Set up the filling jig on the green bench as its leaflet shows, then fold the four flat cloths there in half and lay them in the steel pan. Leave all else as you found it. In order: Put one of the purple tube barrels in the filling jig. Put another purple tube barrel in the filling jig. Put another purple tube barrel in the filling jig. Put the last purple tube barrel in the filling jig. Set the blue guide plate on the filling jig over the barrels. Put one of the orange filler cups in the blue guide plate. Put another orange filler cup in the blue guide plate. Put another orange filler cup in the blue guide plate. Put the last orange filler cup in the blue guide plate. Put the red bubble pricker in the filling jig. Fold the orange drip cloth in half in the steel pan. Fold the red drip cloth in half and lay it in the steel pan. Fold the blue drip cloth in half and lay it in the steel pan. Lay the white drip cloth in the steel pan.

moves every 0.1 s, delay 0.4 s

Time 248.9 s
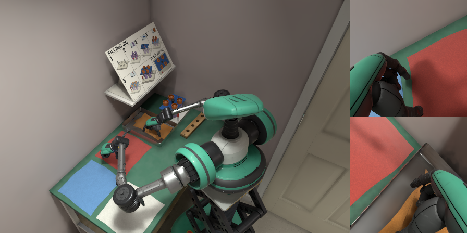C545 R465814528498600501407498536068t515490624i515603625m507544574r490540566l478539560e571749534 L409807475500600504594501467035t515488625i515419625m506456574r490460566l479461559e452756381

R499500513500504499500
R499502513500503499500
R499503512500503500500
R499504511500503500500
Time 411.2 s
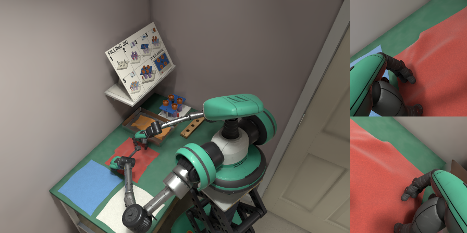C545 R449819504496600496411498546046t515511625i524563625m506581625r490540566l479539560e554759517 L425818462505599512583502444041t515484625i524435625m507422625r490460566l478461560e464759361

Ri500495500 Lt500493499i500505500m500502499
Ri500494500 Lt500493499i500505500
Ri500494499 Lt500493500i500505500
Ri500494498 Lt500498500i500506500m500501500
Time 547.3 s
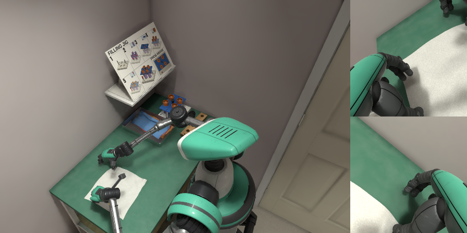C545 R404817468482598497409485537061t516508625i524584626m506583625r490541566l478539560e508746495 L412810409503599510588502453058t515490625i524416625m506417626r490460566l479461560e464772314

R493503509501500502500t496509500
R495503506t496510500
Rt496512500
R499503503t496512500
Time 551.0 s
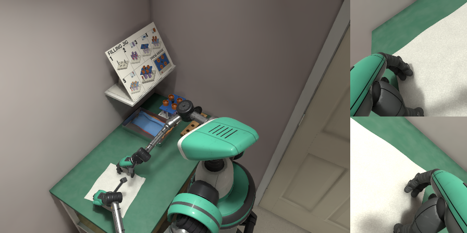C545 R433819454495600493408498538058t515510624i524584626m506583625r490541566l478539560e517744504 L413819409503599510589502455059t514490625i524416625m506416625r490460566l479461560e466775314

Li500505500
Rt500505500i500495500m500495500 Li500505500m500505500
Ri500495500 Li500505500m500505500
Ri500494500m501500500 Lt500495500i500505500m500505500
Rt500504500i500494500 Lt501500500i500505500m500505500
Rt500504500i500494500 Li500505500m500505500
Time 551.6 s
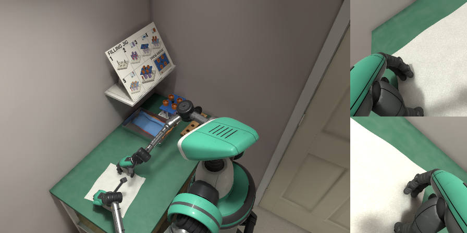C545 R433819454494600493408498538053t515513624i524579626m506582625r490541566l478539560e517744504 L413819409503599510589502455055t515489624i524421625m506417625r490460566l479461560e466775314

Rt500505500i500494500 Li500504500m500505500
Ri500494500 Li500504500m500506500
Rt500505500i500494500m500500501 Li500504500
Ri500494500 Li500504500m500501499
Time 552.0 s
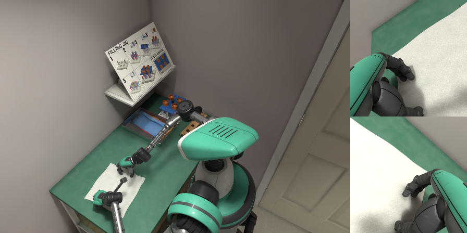C545 R433819454495600493408498539048t515515624i524572626m506583625r490541566l478539560e517744504 L413819409503599510589502455051t515489624i524427625m507419626r490460566l479461560e466775314

Rt500506500i500494500 Li500504500
Rt500506500i500494500 Li500504500
Ri500494500 Li500505500
Rt500507500i500493500 L500502500t500501500i500505500
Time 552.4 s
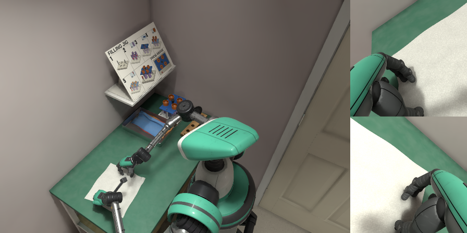C545 R434819454495600493408498539043t515516625i524565626m506583625r490541566l478539560e517744504 L413819409502599510589503455048t515490624i524432625m507420626r490460566l479461560e466775314

Ri500493500 Li500505500m500500501
Rt500503499i500493499 Li500505500
Ri500493499 Li500505500
Rt500510498i499496498m500497499 Li500505500
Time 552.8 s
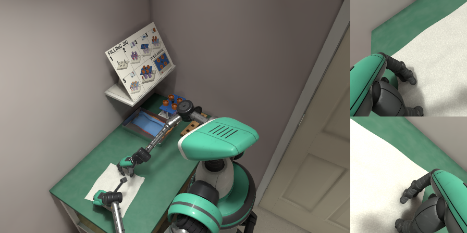C545 R434819454495600493408498539037t515518625i524557626m506584625r490541566l478539560e517744504 L413819409503599510589502455044t515488624i524438625m507420625r490460566l479461560e466775314

Rt501520496i497493497m500492499r500500498l501501498 Li500505500
Rt502529491i496490495m500487497r500500497 Li500505500m500499500
Rt503527490i497490495m500485497l501500497 Li500505500
Rt502519492i497489495m500487497r500500497l501500497 Li499506499
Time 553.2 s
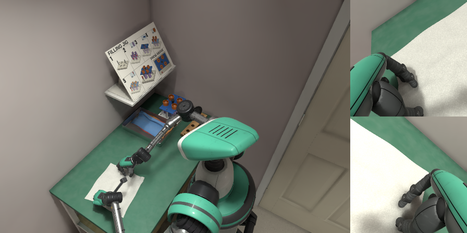C545 R433819454495600493408498539030t515521624i524549625m506583625r490541566l478539560e517744504 L413819409503599510589502455041t515489624i524444625m507421625r490460566l479461560e466775314

Rt503517494m500492499r500500497 Lt501491500i499503499m500503500
Rt503516494i496487494m500494499l500500498 Lt501479498i497507497m499509499r500500498l500500498
Rt504516494i495489495m500496500r500500497l500500498 Lt502468494i496510495m499515497r500500497
Rt505516494m500496500l500500498 Lt503467492i497511495m499517496l501500497
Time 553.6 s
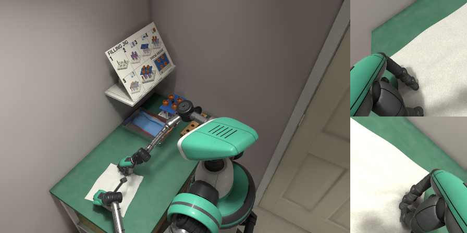C545 R433819454495600493408498538004t515540620i522546624m506571622r490541563l479539557e517744504 L413819409503599510589502455039t515489624i524449626m507421625r490460566l479461560e466775314

Ri496488494m499496499r500501497l500501498 Lt502477492i498508496m500514496r500500497l501499497
Rt505514494i496491495m499495499l500501498 Lt503480493m500510498r500500497
Rt505514494r500501498 Lt503481493m500506499l501500498
Rl500501499 Lt504481493m500504500r500500497l500500498
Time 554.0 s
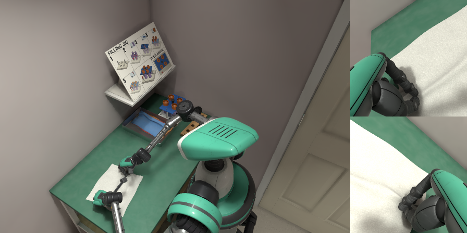C545 R434819453495600492408498538000t513545619i523544624m506564622r490540560l479540554e517744504 L413819409503599510589502455008t515469622i520460621m506431623r490460564l479461558e466775314

Ri497490495r499501499l500501499 Lt504480492i497509495m500504499l500500498
Lt504479492m500504499r500499497l500500498
R500501500 Lm500504499l500499498
Rt506514493m500494498r500501499 Lm500505499r500499498
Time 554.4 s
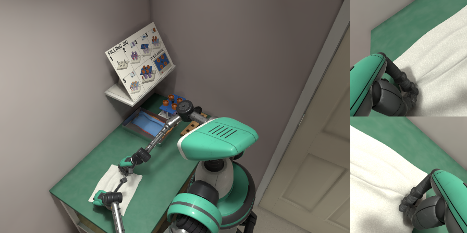C545 R433819453495600493408498538000t512548619i521543623m506564622r490541557l479541552e517744504 L413819409503599510589502455000t514464622i521458623m506443621r490460561l479460555e466775314

Lr500499498
Ll500499499
Ri496492496 Lt504482493r500499499
Lr500498499l500499499
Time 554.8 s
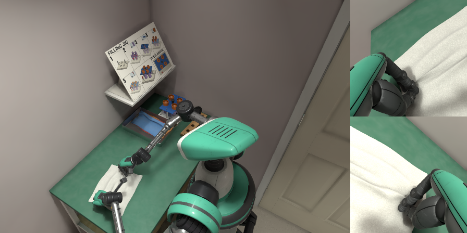C545 R433819453495600493408498538000t512549619i522542623m506564622r490542557l478542551e517744504 L413819409503599510589502455000t513460621i523456623m506444621r490459558l479460552e466775314

hold
Ri496493496 Lm499506498
Lt505482492
hold
Lm500506497
Ri497492496
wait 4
R500499500 L500499500
R500496500 L500497500
R500492500 L500493500
R501489501 L500489500
R501488501 L500487499
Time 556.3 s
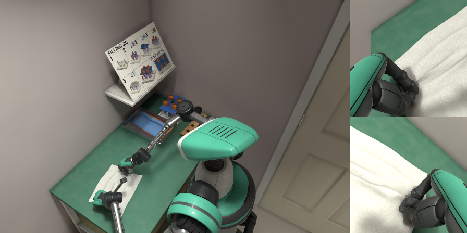C545 R433819453495600493408498538000t511549619i521541622m506564622r490543556l478542551e517744504 L413819409503599510589502455000t513459621i523456624m506444622r490457556l478458551e466775314

R500487500 L500487499499500500500e495493499
R500487500 L500488500
R500488500 L500489500
R500489501e500491501 L500488499
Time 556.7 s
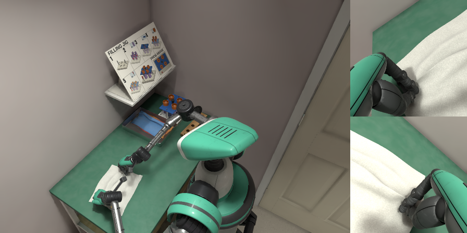C545 R434817454495600492408498538000t511549619i521541622m506563622r490543556l478542551e518743505 L413816409503599510589502455000t513459621i523456624m506445622r490457556l478458551e465774314

R500488501 L499488499
R501491500 L499491499
R500494500 L500494500
hold
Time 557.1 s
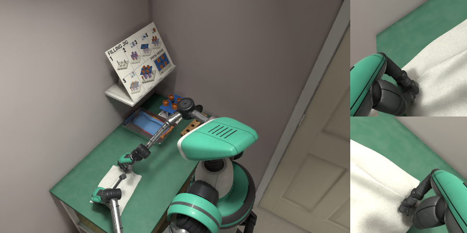C545 R434811454495600492408498538000t511549619i521541622m506563622r490543556l478542551e518741505 L413811409503600509589501455000t513459621i523456624m506445622r490457556l478458551e464772314

hold
hold
hold
R501497500 L500497500
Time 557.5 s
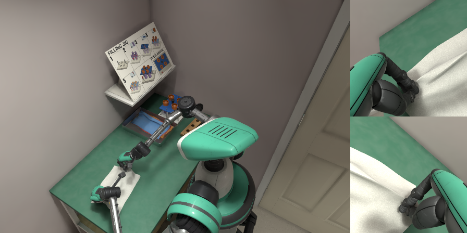C545 R434807454495600492408498538000t511549619i521541622m506563622r490543556l478542551e518738506 L413807409503600509589501455000t513459621i523456624m506445622r490457556l478458551e463771314

R501494500 L500494500
R500490500500501500500 L500490500
R500487499 L500487501500501501500
R501483499 L499482501
R501480498500501500500 L497479500500502501500
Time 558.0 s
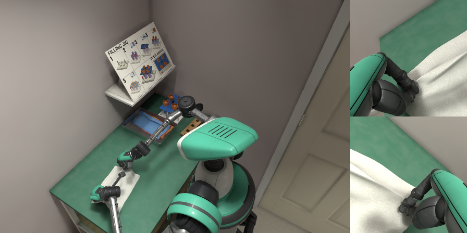C545 R434806454495600492408498538000t511549619i521541622m506563622r490543556l478542551e518738506 L413806409503600509589501455000t513459621i523456624m506445622r490457556l478458551e463771314

R501477495500503501500 L495477499501504502500
R502476491500504502500e496488497 L493476498502505502500
R502476488499505502500 L490476496502507503500
R502478485499506502500 L488477495502508505500
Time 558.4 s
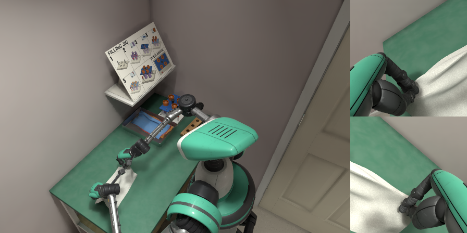C545 R434800453495600492408498539000t511549619i521541622m506563622r490543556l478542551e519736506 L412800409502600509589502454000t513459621i523456624m506445622r490457556l478458551e462770315

R501482482500508502500 L486481495504508506500
R502486479500509503500 L485486494505509505500
R501490475499509503500 L483492493505509505500
R501494473499509503500 L483495493506509506500
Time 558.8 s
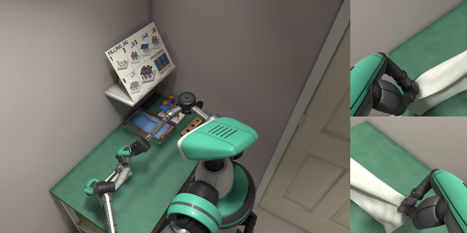C545 R434790449491599492411496546000t511549619i521541622m506563622r490543556l478542551e518732505 L408790408499599511584507446000t513459621i523456624m506445622r490457556l478458551e460766313

R501496473500510502500e479497478 L482496493506509506500
R501496472500510502500 L482495493506509506500
R501496472500510503500 L483496493506508506500
R500497472500510503500 L485498494506508506500
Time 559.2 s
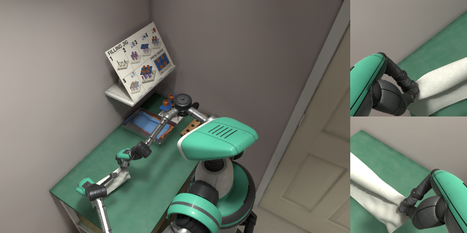C545 R435784439486599492418493557000t511549619i521541622m506563622r490543556l478542551e512730500 L401785406492598518575518437000t513459621i523456624m506445622r490457556l478458551e461763309

R498498473501509502500 L486499495506507505500
R497500473501508502500 L487500495505506504500
R496500472501507502500e484500469 L488500495505506504500
R496500473500507502500e486500468 L488500495505506504500e500500499
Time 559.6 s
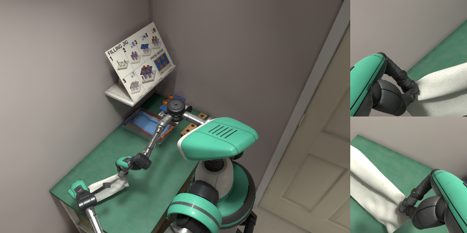C545 R435783427480598494428490569000t511549619i521541622m506563622r490543556l478542551e503730490 L394783403486595528564530429000t513459621i523456624m506445622r490457556l478458551e463762306

R496500475500507502500 L489500495505505503500
R497500478500506502500 L490499496504504503500
R498500482501505501500 L493500497503504503500
R498500485501504501500 L494500498503503502500
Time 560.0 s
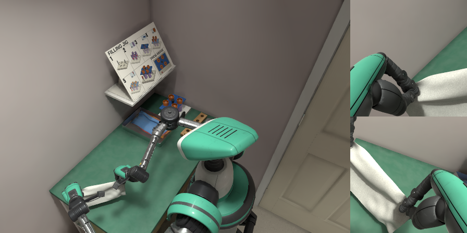C545 R433783415477597498437487577000t511549619i521541622m506563622r490543556l478542551e495731476 L388783401484592537554539426000t513459621i523456624m506445622r490457556l478458551e464762305

R499500489500503501500 L495500498502502501500
R500499493500502501500 L497500499501501501500
R500499497 L498499500501501501500
hold
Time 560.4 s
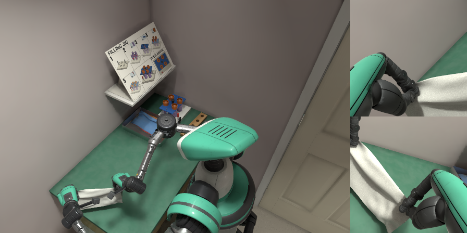C545 R432783407475597501445485582000t511549619i521541622m506563622r490543556l478542551e491732464 L384782399482589543548546425000t514459621i523456624m506445622r490457555l478458551e464763305

hold
hold
hold
hold
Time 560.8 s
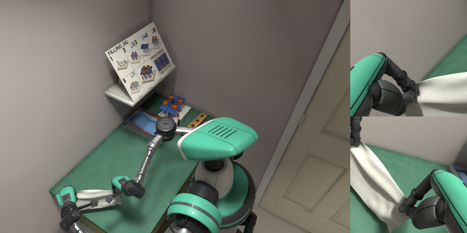C545 R432783404474596502447484583000t511549619i521541622m506563622r490543556l478542551e490733460 L383783399482588545545548425000t514459621i523456624m506445622r490457556l478458551e464764306

hold
hold
hold
B500498497
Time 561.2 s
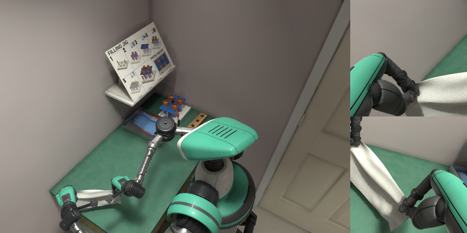C545 R432783404474596502447484583000t511549619i521541622m506563622r490543556l478542551e490733460 L383783399482588545545548425000t514459621i523456624m506445622r490457556l478458551e464764306

B501493487
B503485473
B505476459
B505469447
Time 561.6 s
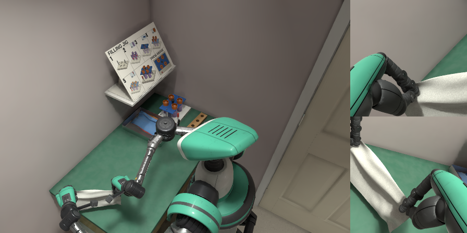C545 R432783404474596502447484583000t511549619i521541622m506563622r490543556l478542551e490733460 L383783399482588545545548425000t514459621i523456624m506445622r490457556l478458551e464764306

B505464438
B505461431
B506459429
L501499499 B506460430
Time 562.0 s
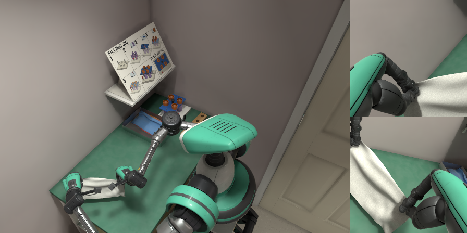C545 R435783423474596505456484588000t511549619i521541622m506563622r490543556l478542551e497733470 L386783423487587547538548421000t514459621i523456624m506445622r490457556l478458551e459764319

B505463435
B505467442
B505473453
B503481467
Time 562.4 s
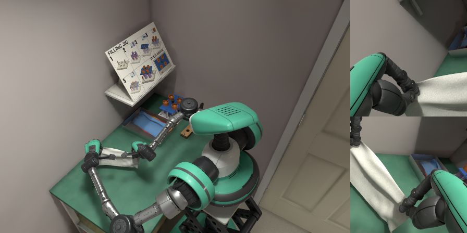C545 R450783463475596509475484595000t511549619i521541622m506564622r490543556l478542551e519733495 L402783473496588548521548415000t514459621i523456624m506445622r490457556l478458551e452764355

B502490482
hold
hold
hold
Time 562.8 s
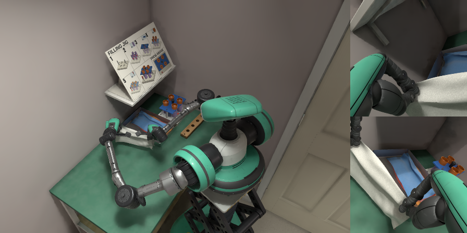C545 R467783491477596513490485598000t511549619i521541622m506564622r490543556l478542551e542733513 L421783509504588548507547412000t514459621i523456624m506445622r490457556l478458551e451764387

hold
hold
hold
hold
